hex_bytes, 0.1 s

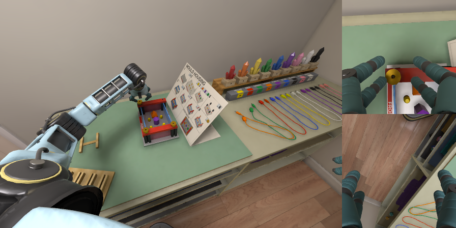R 473 329 104, 0 100 0, -76 0 65, 112, tips 19 -66 131, 19 66 131, -19 66 131, -19 -66 131. L -168 459 591, -12 87 48, 97 -1 26, 41, tips 19 28 131, 19 -29 132, -19 -28 131, -19 28 131. Base. Head 27 45. Camera 603, 0 71 71, 100 0 0

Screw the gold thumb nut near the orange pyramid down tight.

7FF7FB80180080080000080080080080080080080080080080080080080480A8098C0790654A25800800800800800800800800800800800800800800800800800
